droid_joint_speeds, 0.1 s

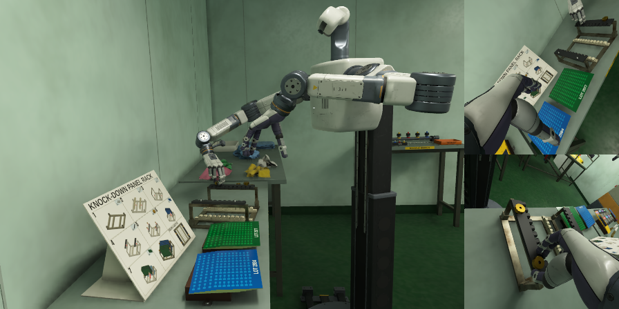R joints 63 52 -86 70 120 -71 -103, 513 -305 951, 0 0 -100, -29 96 0, 33, tips 15 23 124, 24 71 126, 6 71 125, -10 40 66, -21 39 60. L joints 55 77 -51 116 95 -61 -17, 477 295 1173, 0 0 -100, -64 77 0, 96, tips 15 12 123, 21 -106 124, 4 -106 125, -13 -107 122, -28 -104 102. Torso joints 873. Base. Camera 816 1234 1336, -24 -96 -16, -97 25 -5

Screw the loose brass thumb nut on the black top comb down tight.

[0.02, -0.04, -0.03, -0.05, 0.02, 0.00, -0.01, 0.65, 0.000, 0.000, 0.000, 0.000, 0.000, 0.000, 0.000, 0.000, 0.000, 0.000, 0.000, 0.000, 0.000, 0.000, 0.000, 0.00, -0.03, -0.01, -0.05, 0.00, -0.01, -0.03, 0.00, 0.000, 0.000, 0.000, 0.000, 0.000, 0.000, 0.000, 0.000, 0.000, 0.000, 0.000, 0.000, 0.000, 0.000, 0.000, 0.002, 0.000, 0.000, 0.00]
